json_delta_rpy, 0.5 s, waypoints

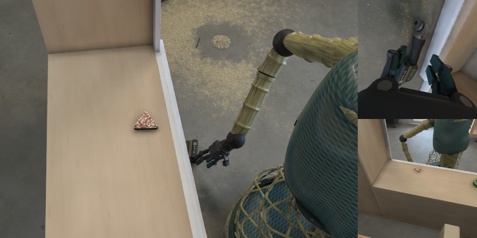R 518 -99 158, 44 35 -83, 62 55 56, 58. Camera 144 818 1846, 30 -51 -81, -82 -57 5

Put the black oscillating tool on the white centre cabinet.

{"arm": {"position": {"x": 4.5, "y": -14.3, "z": -35.2}, "rotation": {"roll": 0.0, "pitch": -0.5, "yaw": 0.0}}}
